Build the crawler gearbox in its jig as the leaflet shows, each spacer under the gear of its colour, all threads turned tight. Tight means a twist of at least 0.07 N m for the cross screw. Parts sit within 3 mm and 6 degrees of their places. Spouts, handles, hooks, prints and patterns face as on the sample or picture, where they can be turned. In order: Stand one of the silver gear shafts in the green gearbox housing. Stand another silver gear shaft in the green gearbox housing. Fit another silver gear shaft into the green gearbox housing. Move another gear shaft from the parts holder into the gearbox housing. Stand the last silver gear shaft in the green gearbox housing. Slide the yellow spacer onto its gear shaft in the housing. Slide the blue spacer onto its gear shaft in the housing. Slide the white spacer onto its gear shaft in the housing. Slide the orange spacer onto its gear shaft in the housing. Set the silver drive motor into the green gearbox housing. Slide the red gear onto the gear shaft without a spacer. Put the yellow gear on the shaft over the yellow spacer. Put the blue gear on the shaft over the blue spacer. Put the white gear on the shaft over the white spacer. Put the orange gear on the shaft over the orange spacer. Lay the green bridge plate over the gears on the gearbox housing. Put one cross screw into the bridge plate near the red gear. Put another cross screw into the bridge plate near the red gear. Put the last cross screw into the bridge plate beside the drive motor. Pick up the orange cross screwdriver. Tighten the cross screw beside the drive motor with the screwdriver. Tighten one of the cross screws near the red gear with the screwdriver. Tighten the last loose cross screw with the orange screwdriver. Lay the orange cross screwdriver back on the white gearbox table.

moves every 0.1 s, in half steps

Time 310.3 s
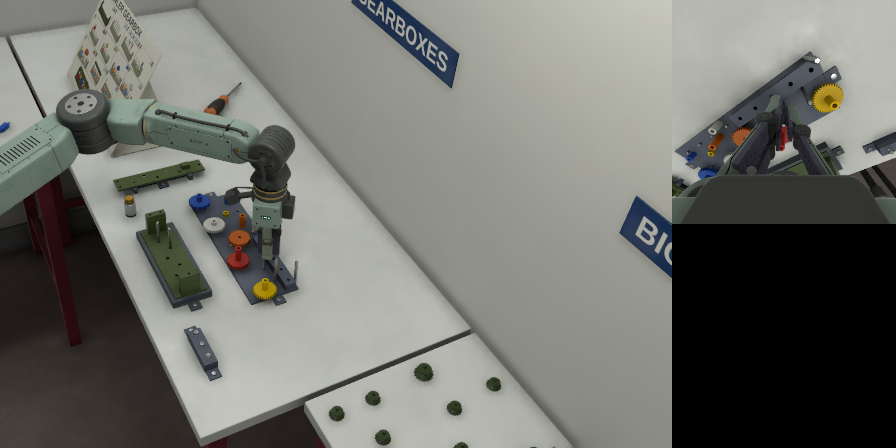C541 R492765527500600500489500401005e404711550

hold
hold
hold
hold
hold
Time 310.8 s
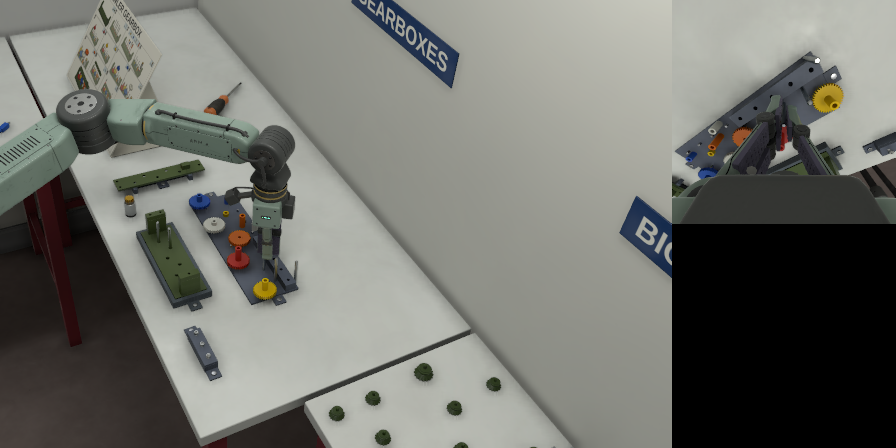C541 R492765527500600500489500401004e404711550

R500484500
R497464500e495476496
R476444501e481464505
R449434502e459462518
R419446503e436468533
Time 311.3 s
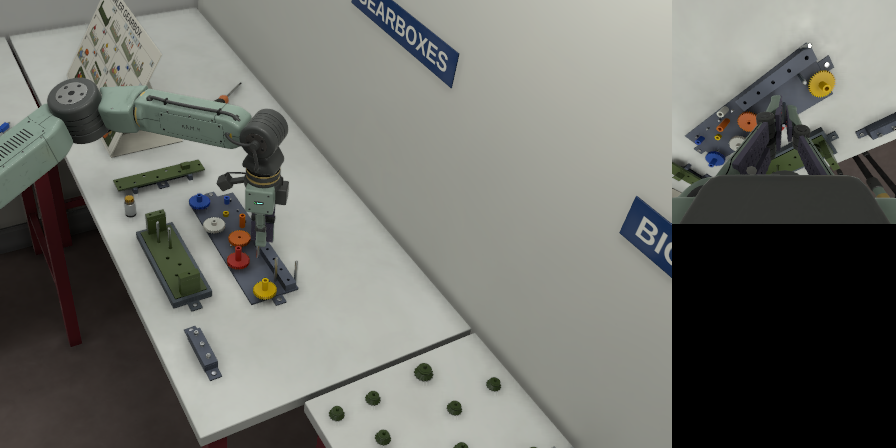C541 R487754527501600500489500401004e400705551

R402466502500500503500e420476540
R392482501e411484541
R389494502e407492540
R391508503e405500536
R394520503e406506531
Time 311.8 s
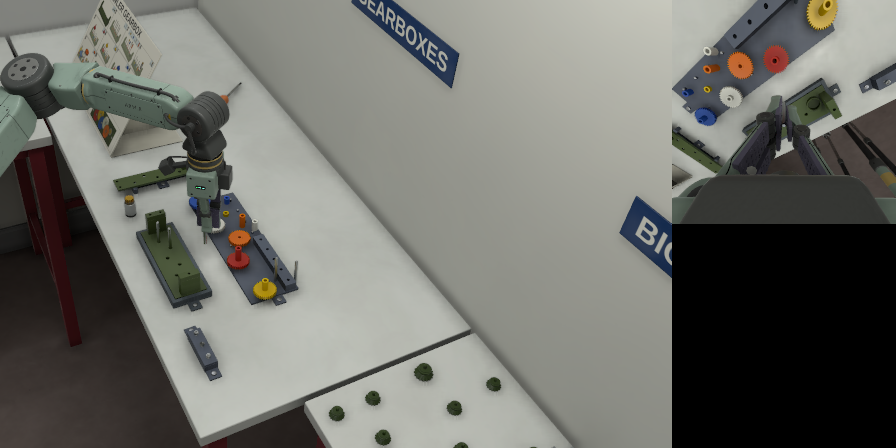C541 R460750528501600501489501401004e376701562

R407536503e417514525
R426544501
R455544501
R482532500
R496516499
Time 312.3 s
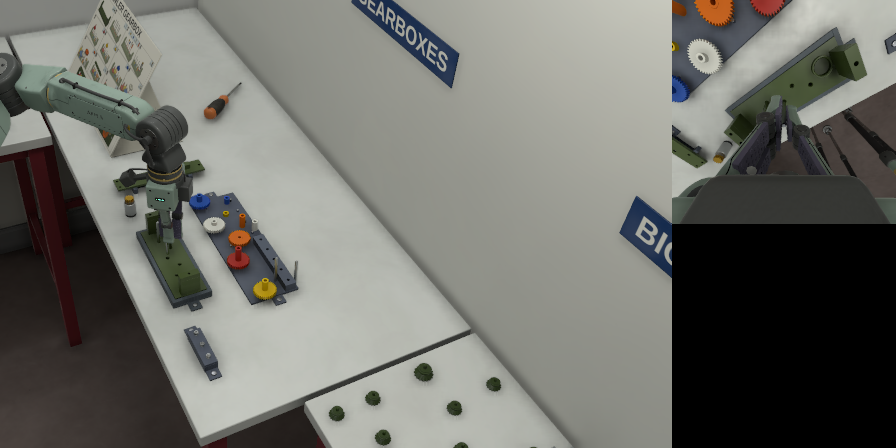C541 R443760528500600500489500401004e362705566

R498506499
hold
hold
R500504500
R500508500501500498500
R500510500
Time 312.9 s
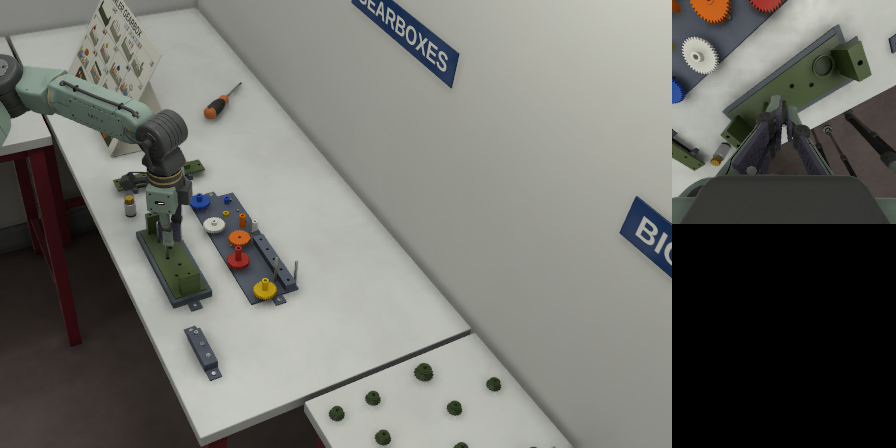C541 R443761528500600500489500401004e361706566

R500512500
R500516500
R500520500
R500522500
R500524500
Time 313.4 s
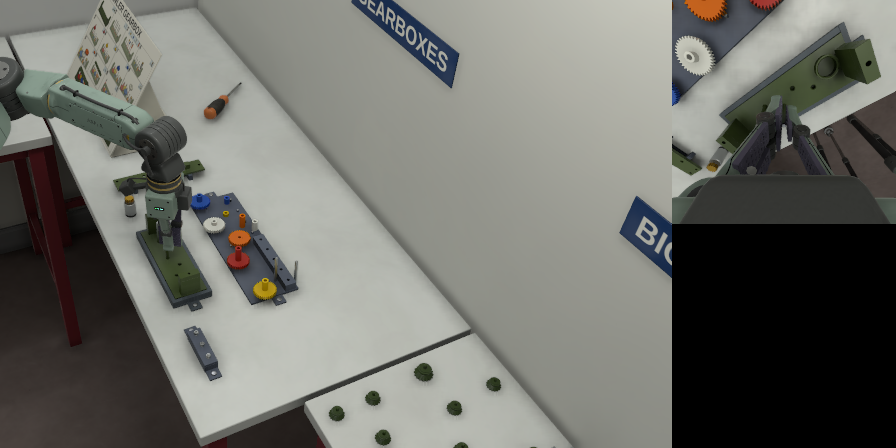C541 R443765528501600501489501401005e361708567

hold
hold
R500510500
R500504500499500502510
R500502500
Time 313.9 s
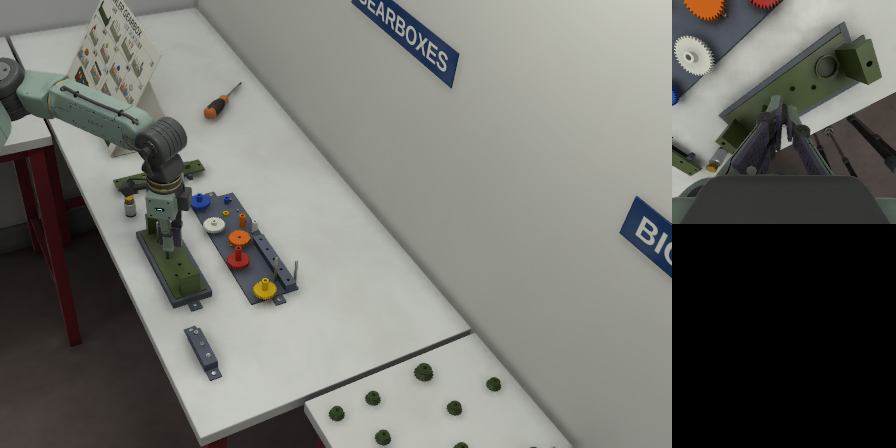C541 R443765528500600501489501401005e362708567

hold
hold
R500496500
R502484501
R502468501e495478496
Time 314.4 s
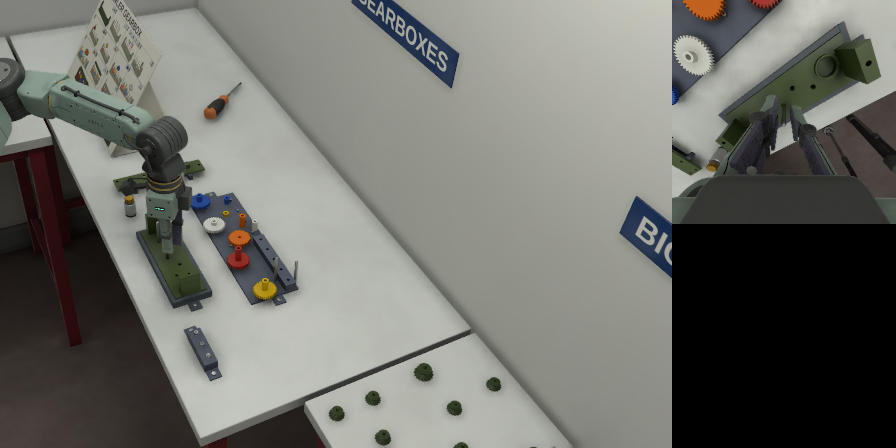C541 R443764528500600501489501401016e362708567

R503440500e499466492
R513422497e510462488
R546440491e545470483
R584470487e580484478
R602494483e598494472
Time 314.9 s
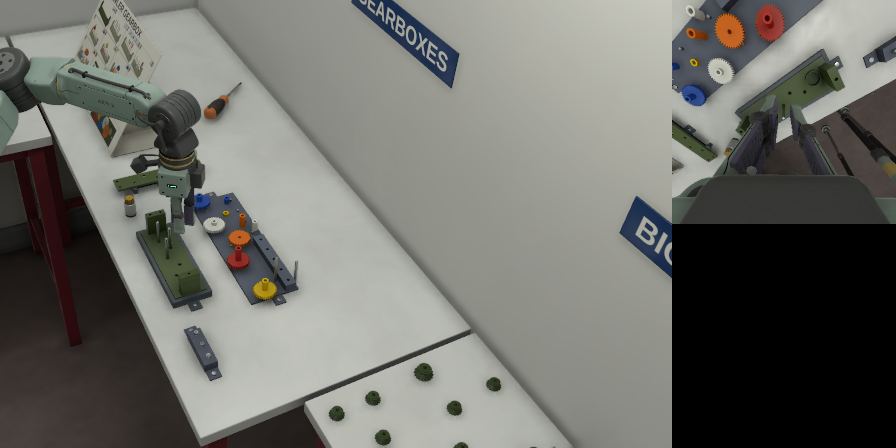C541 R452749527500600500489500401016e371700563

R608502483e599500468
R607506484e595506464
R605510483e594510459
R602514483e587514455
R605516483500500497500e586516449
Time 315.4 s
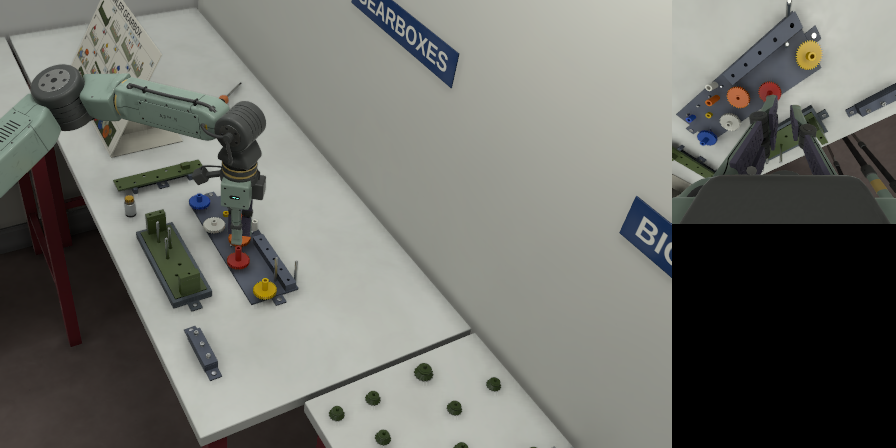C541 R480751523499600500489500401016e397702552

R594522487e576518452
R581524490e567518454
R553524492
R529520496
R511512499
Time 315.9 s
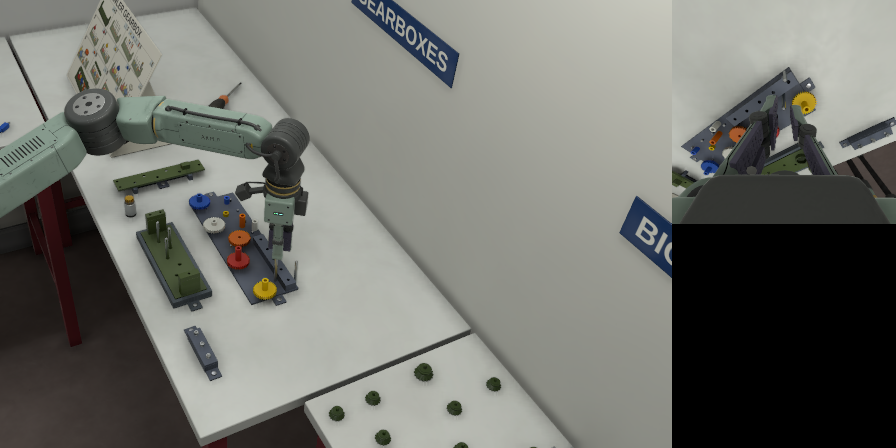C541 R498756520500600500489500401016e411706542

R504506501
hold
hold
R500510500
R500520500
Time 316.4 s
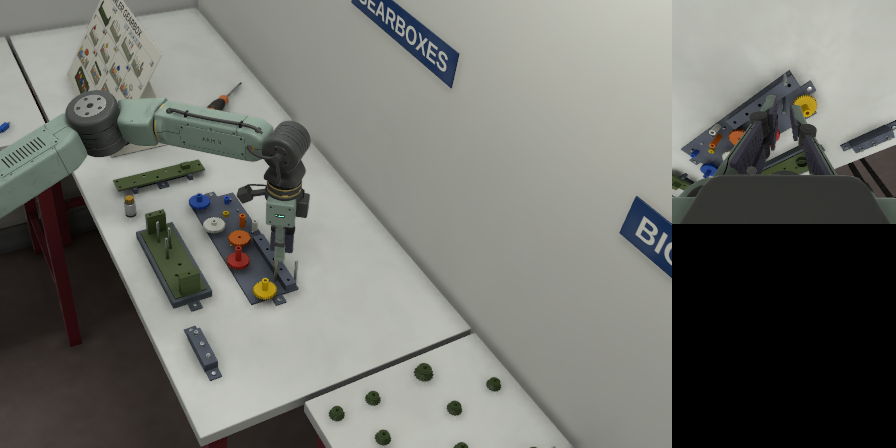C541 R498757520500600500489500401016e411707542

R500530500
R499534502
R500528500
R500518500
R501508498
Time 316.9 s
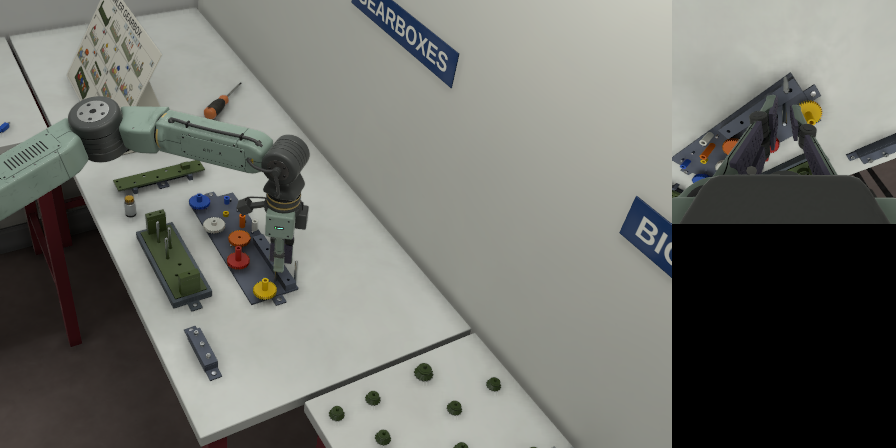C541 R498765520500600500489500401016e411711544

R500502500
hold
R500500500500500500484
hold
hold
hold
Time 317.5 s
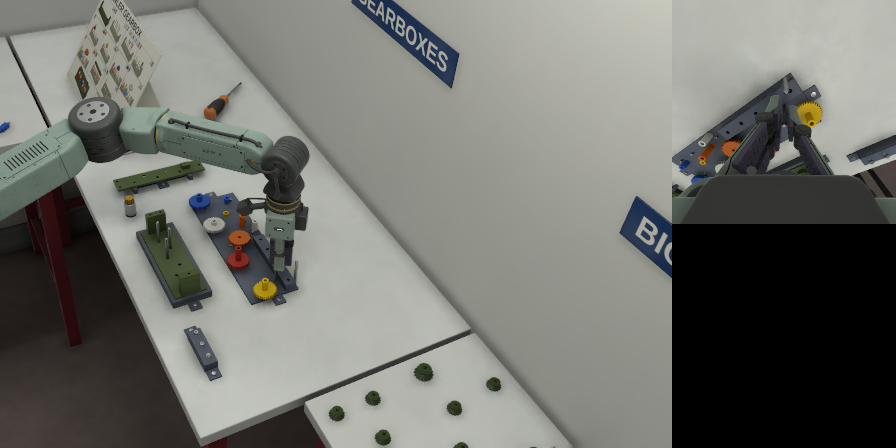C541 R498765520500600500489500401006e411711544

hold
hold
hold
hold
hold
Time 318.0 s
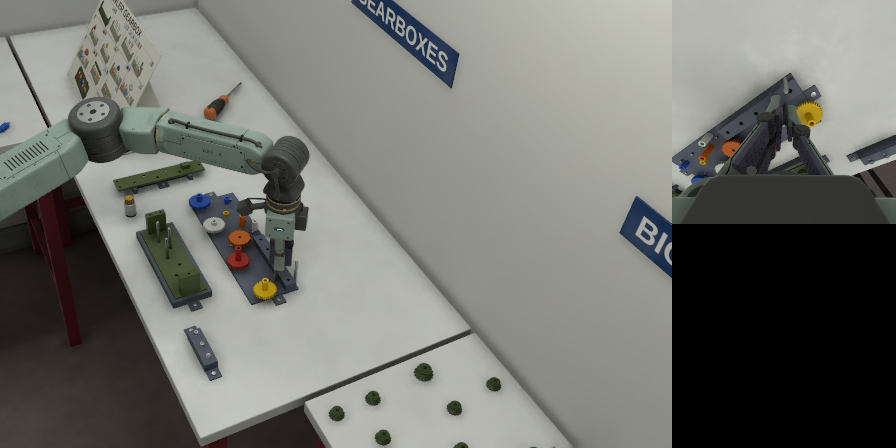C541 R498765520500600500489500401005e411711544

hold
R500484500e501486496
R497462500e497474495
R490436500e494466495
R477422502e486462501
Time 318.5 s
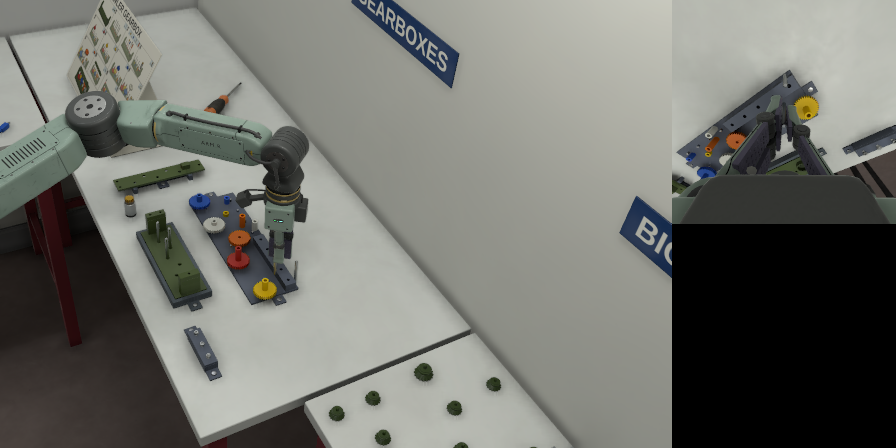C541 R498758520500600500489500401005e411706543

R442444507e454470530
R407480509e423480555
R390506513e409490562
R386514512e406496557
R387520510e407502550
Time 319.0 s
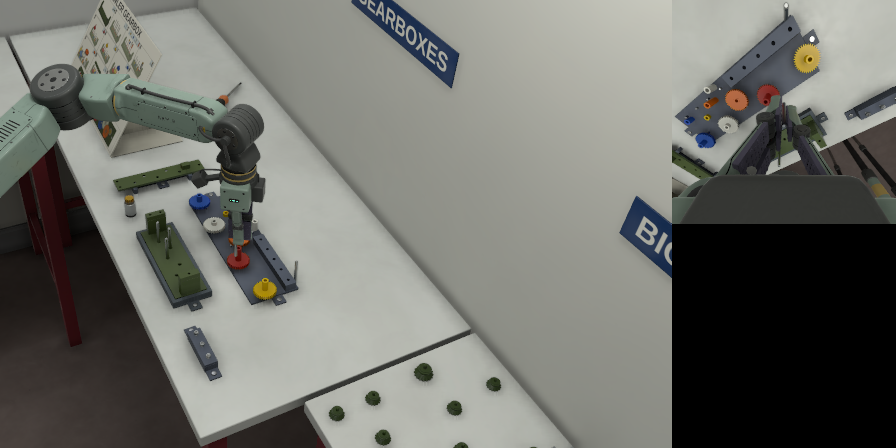C541 R475751522501600501489501401005e391701555

R389524512500500503500e406506544
R400528511e415510536
R413532508e424514528
R441532505e449512517
R466526503e474512510
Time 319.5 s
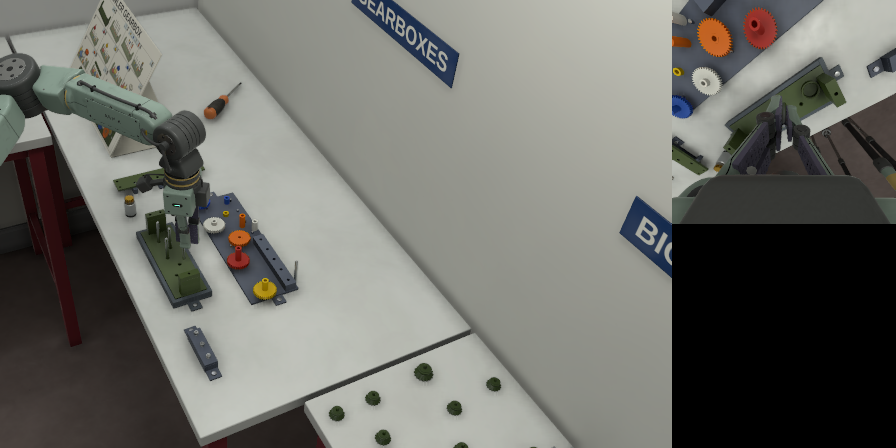C541 R451759524501600501489501401005e370703564

R487514500
hold
hold
hold
R503504500
R503508500
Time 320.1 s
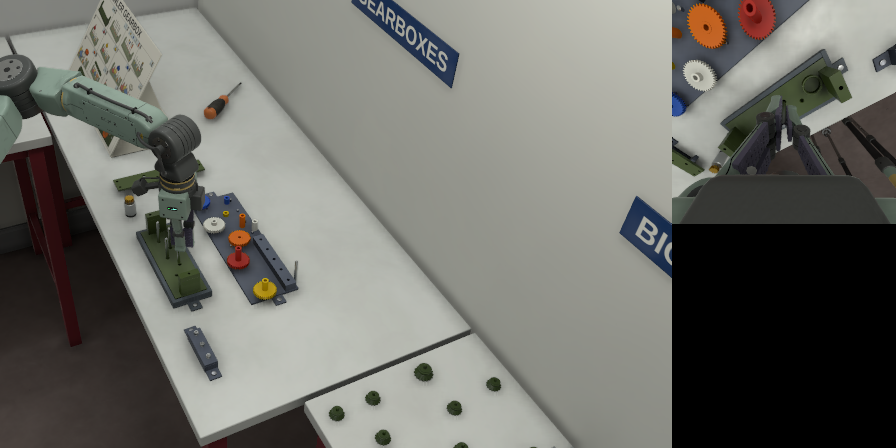C541 R450761524500600501489501401005e369704565

R503510500
R500512500
R500516500
R500520500
R500528500
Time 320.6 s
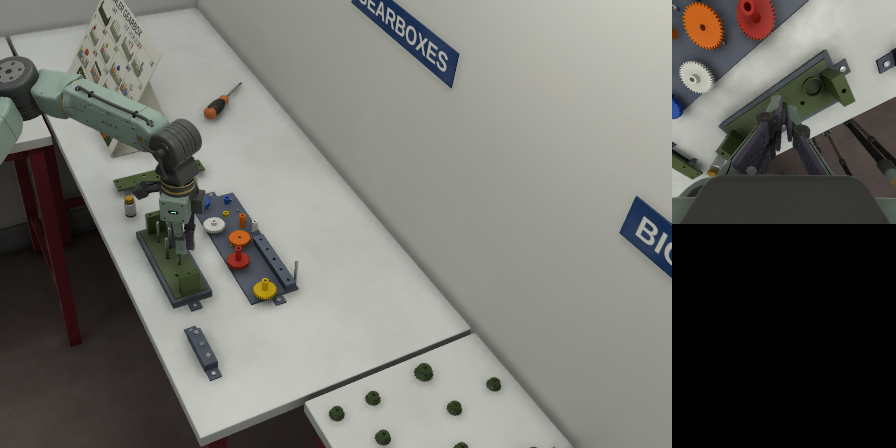C541 R450763524500600501489501401004e370706565

R500528500
R500518500
hold
hold
R500510500
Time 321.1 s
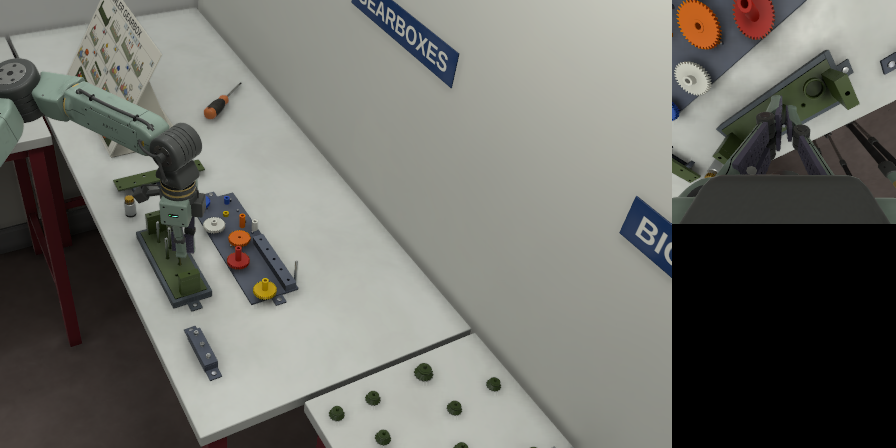C541 R450764524500600501489501401004e370707565

R500504500500500500510
R500502500
hold
hold
R500496500
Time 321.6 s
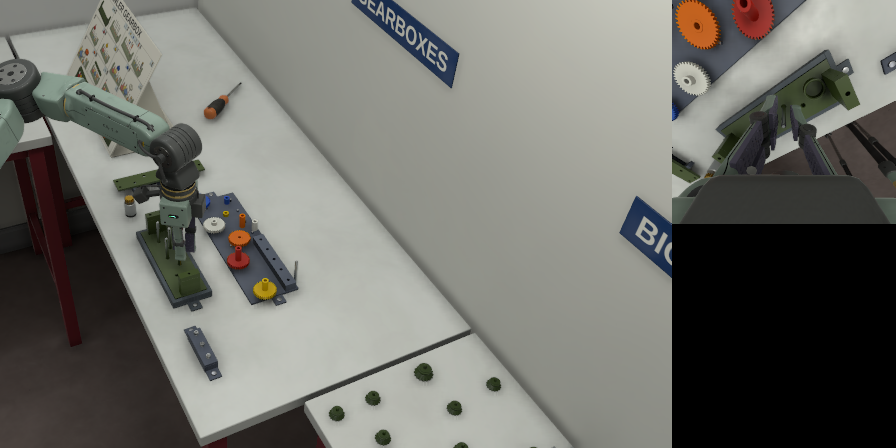C541 R450765524500600501489501401016e370707565

R500484500
R502464501e498482496
R504436501e500466490
R514418499e510458485
R549436494e544470479
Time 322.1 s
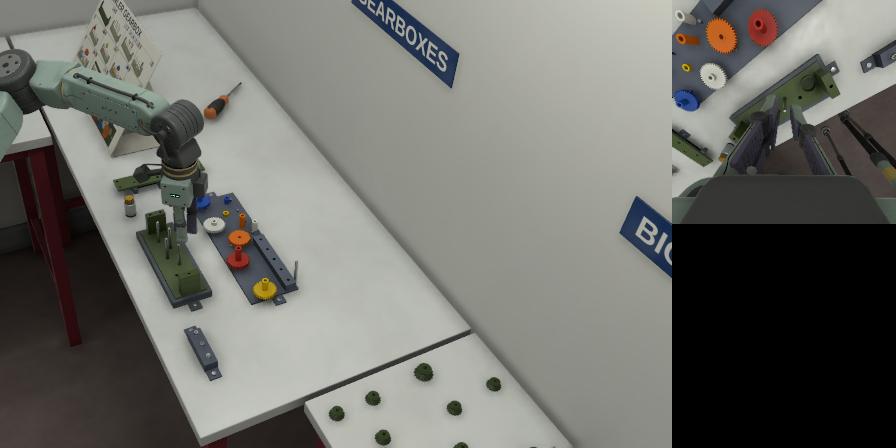C541 R452750524500600501489501401016e370701563

R587470489e581488471
R607496487499500502500e598500464
R610504487e596506460
R611508488e595510454
R610512490e592514449
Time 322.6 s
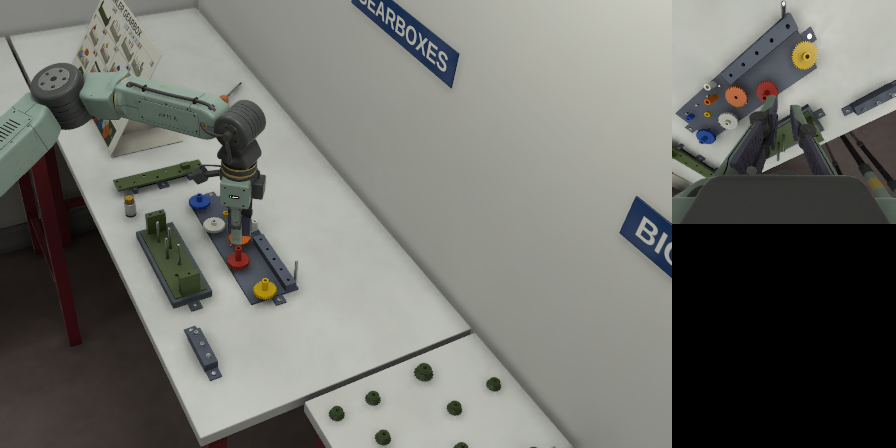C541 R480749521499600500489500401016e394700553

R608518489e589518444
R607520487e586520437
R600524489e581522434
R584526492e567524438
R559526495e544520456
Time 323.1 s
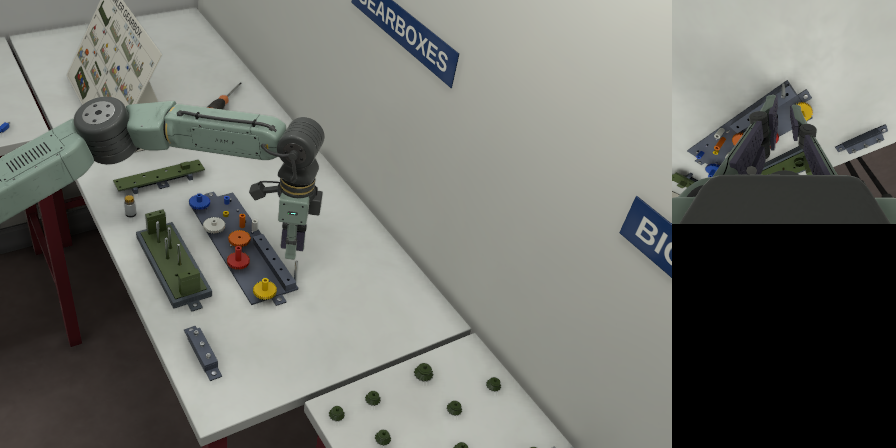C541 R505754518499600500489500401016e417706536

R534522497e522512477
R514514502
R504506501
hold
hold
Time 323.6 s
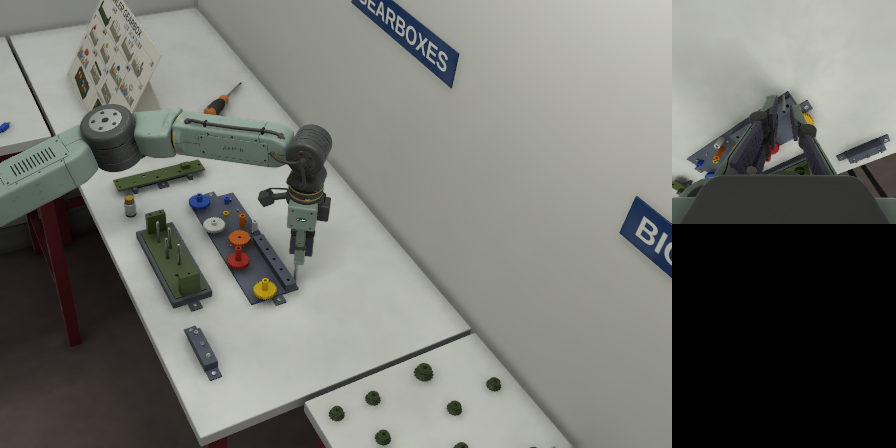C541 R508757518500600501489501401016e420707533

R500508500498500499500
R502520501
R502532501
R500536500
R500530500
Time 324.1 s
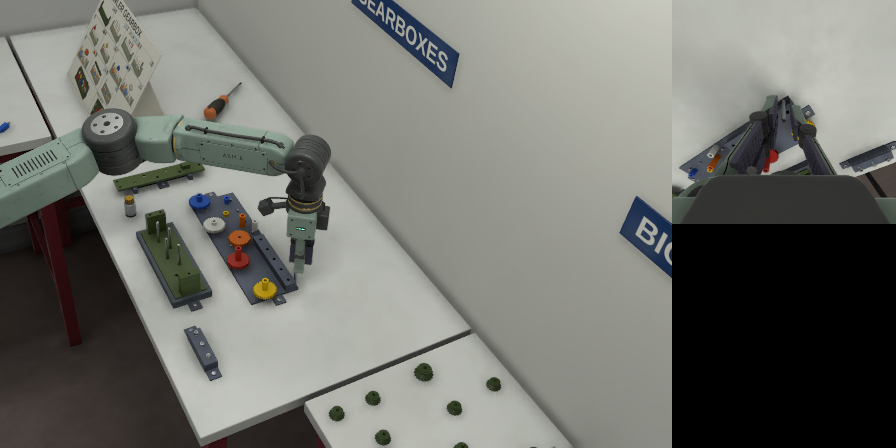C541 R508763518500600500489500401016e420710534

R500518500
R500508500
hold
hold
R500500500500500500484
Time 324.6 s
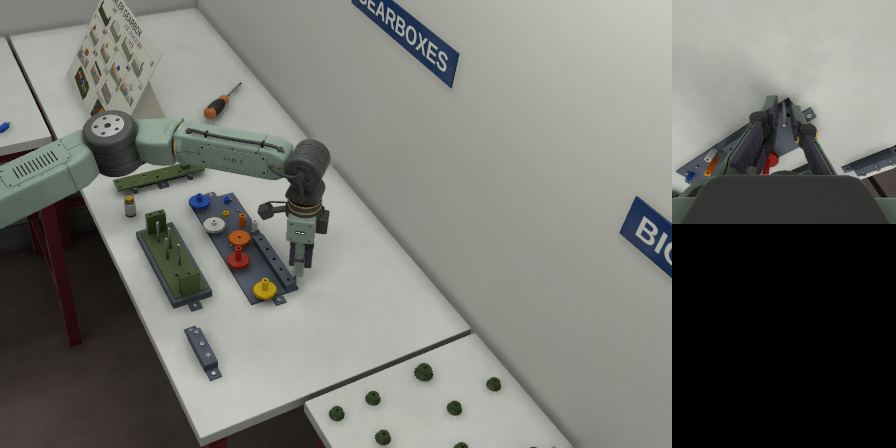C541 R508765518500600500489500401016e420712535

hold
hold
hold
hold
hold
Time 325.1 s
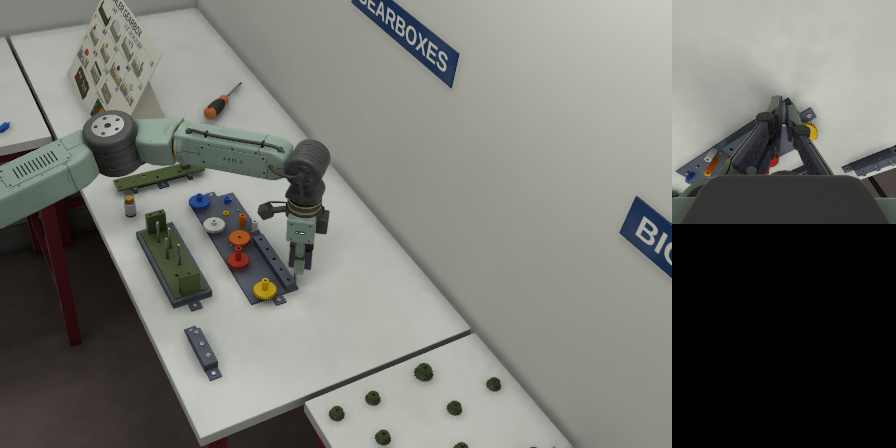C541 R508765518500600500489500401005e420712535

hold
hold
hold
hold
R500484500
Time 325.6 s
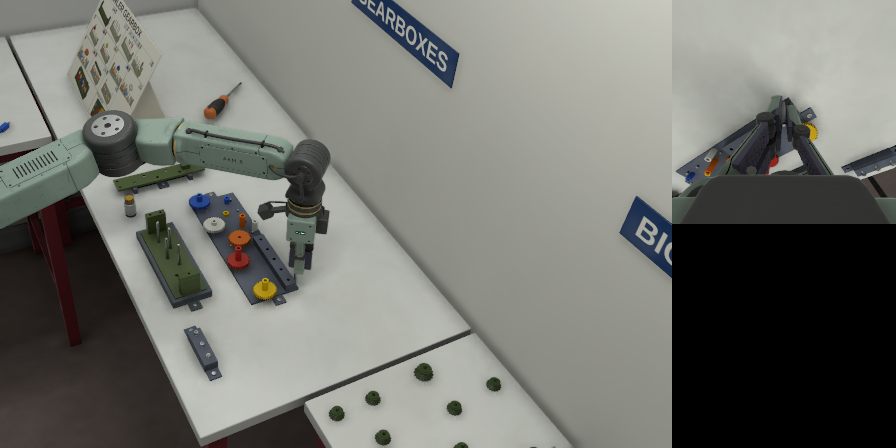C541 R508765518500600500489500401005e420712535

R499464502
R492438501e495464493
R477424499
R442438498
R409472497
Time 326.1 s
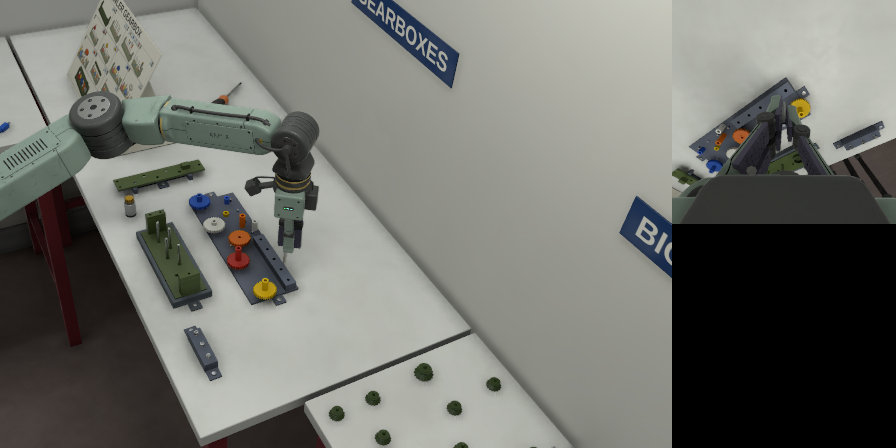C541 R500750518501600501489501401005e415704538

R393496500e416482573
R389504499e414484566
R389510496e416490557
R389516496500500503500e415496552
R389520496e415502546
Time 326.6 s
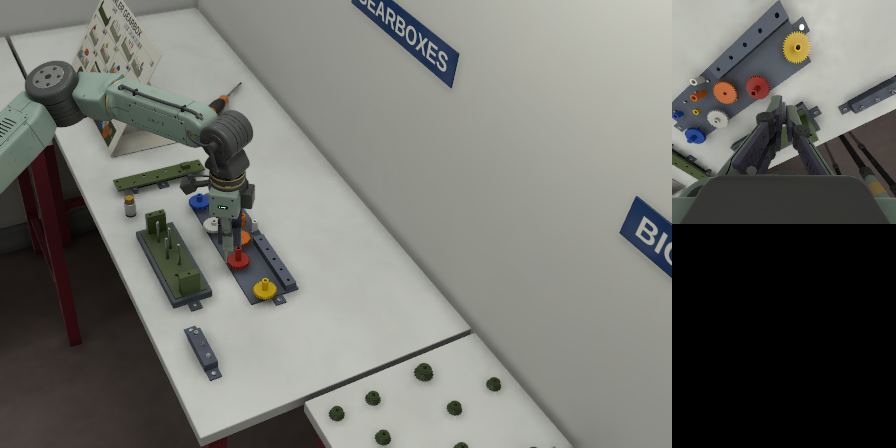C541 R471752517501600501489501401005e391700555

R393524497e418504539
R402530496e422508534
R419532498
R444530498
R472524500
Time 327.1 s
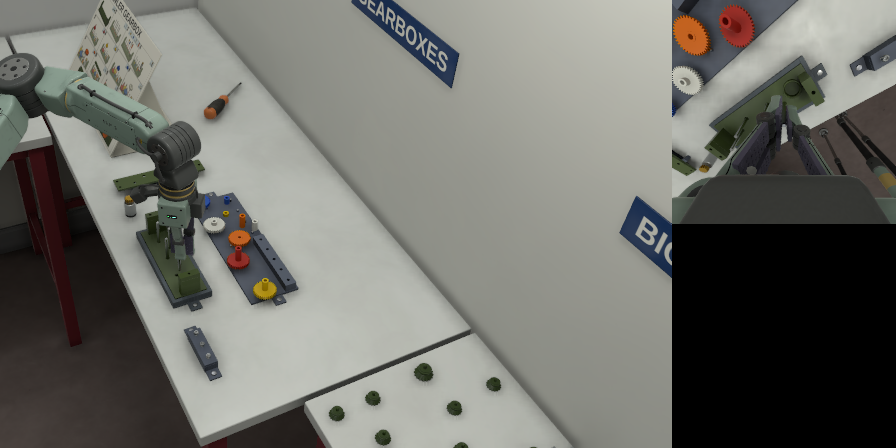C541 R450759517500600501489501401005e373702563

R490514500
hold
R500500500
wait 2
R500504500
R500508500
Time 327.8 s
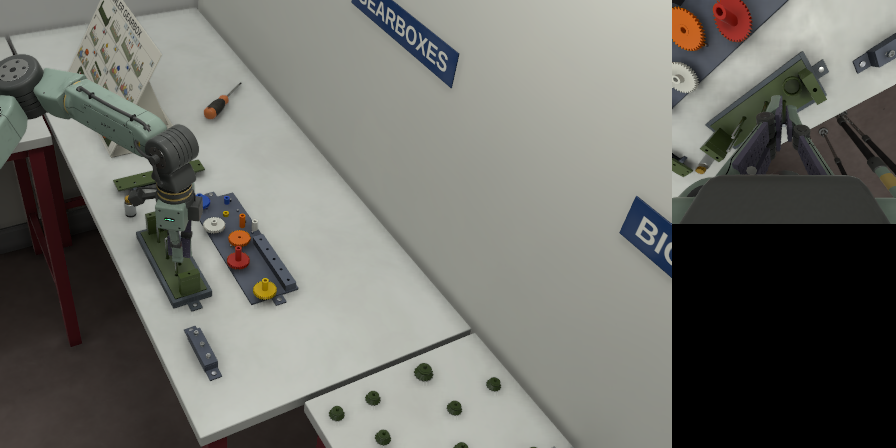C541 R449761517500600501489500401005e372703563

R500510500
R500512500
R500516500
R500520500
R500528500
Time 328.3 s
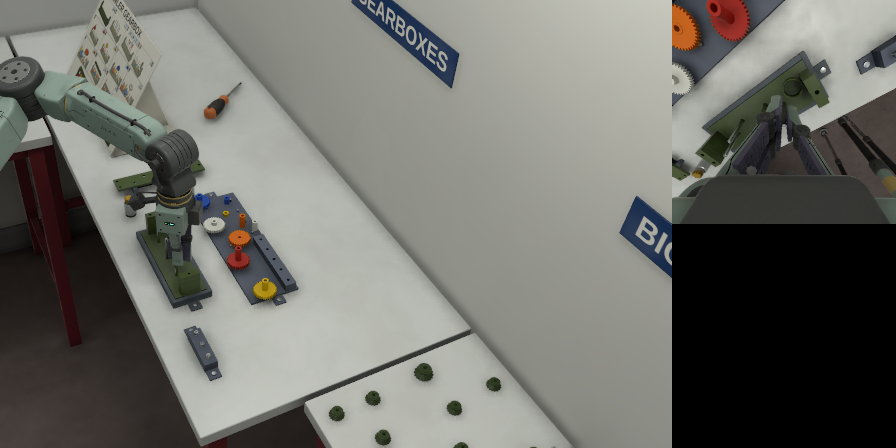C541 R449763517500600501489501401004e373705564

R500526500
hold
hold
R500510500
R500504500500500500510e498494499
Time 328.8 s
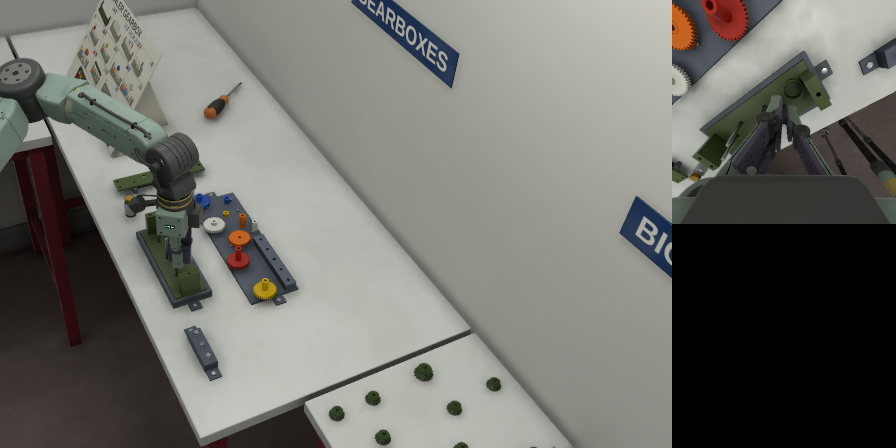C541 R449764517500600501489501401004e373706564

R500502500
hold
hold
R500496500
R500484500
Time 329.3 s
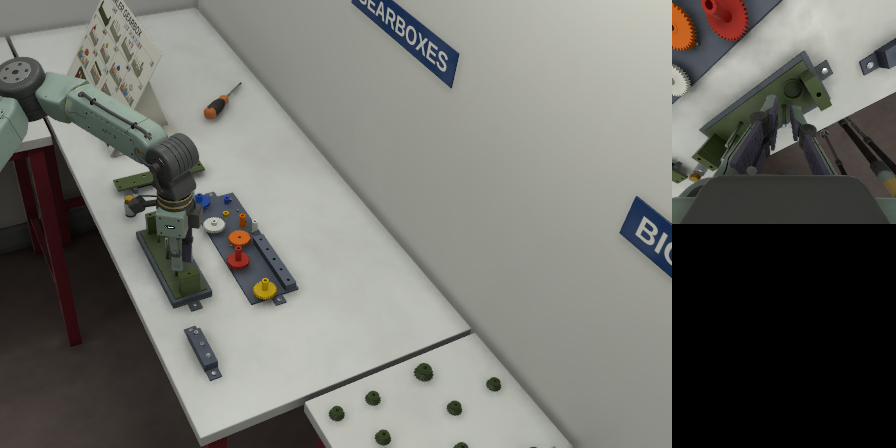C541 R449765517500600501489501401016e373705564

R502466501
R502438504
R504422514500500500503e492464491
R514446548e490480497
R526486584e488506505
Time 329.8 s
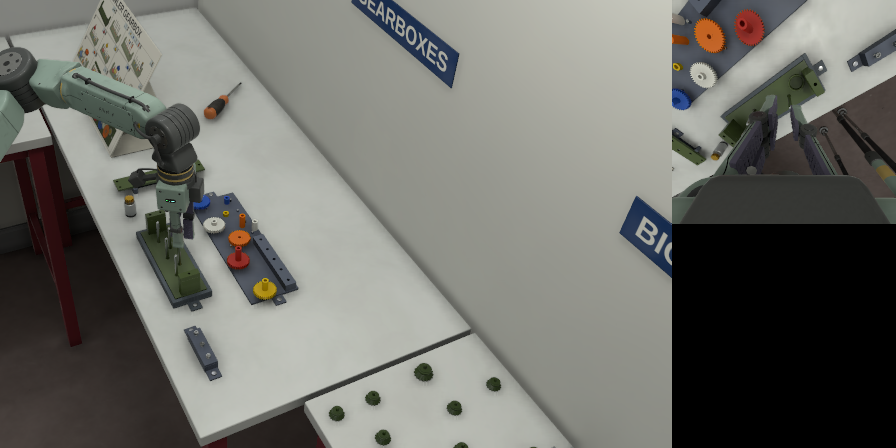C541 R451750521500600501489501401019e371699563

R531518601e492524509
R531528604e498526509
R530532598500500500500e502526507
R532538596e508530506
R532542596e509528505
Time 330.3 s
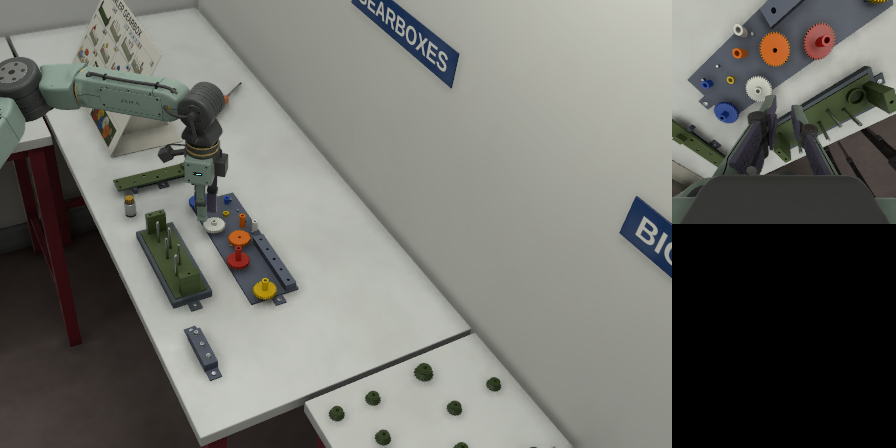C541 R459757548499600500489500401019e371706565

R530546592501500498500e513526503
R526548581
R522550570
R514540546
R506530521
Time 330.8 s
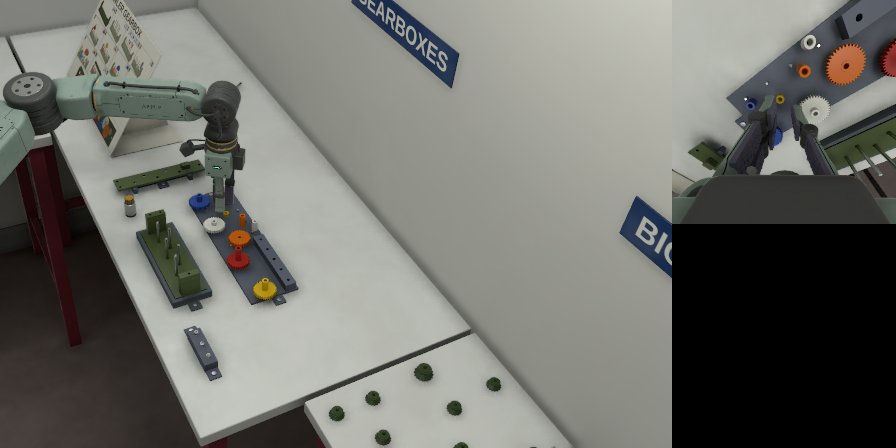C541 R465769568499600499489499401019e375714565

R503514505
R502506501
hold
hold
R500508500
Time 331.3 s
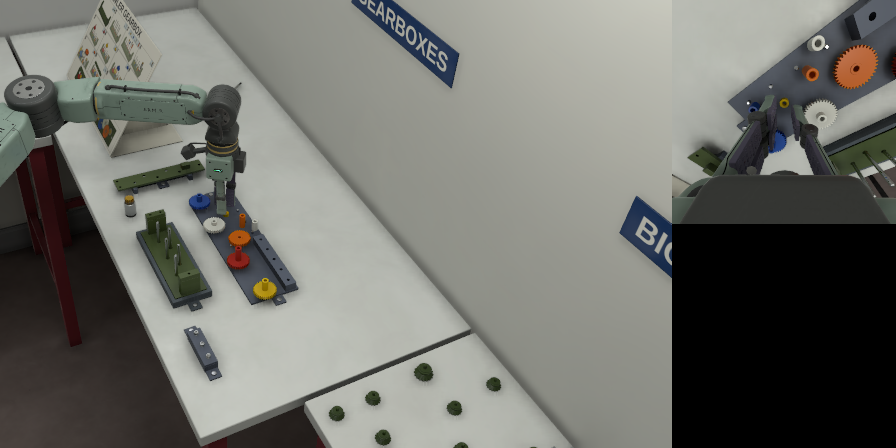C541 R465771568500600500489500401019e375715565

R500516500
R500520500
R500516500
hold
hold
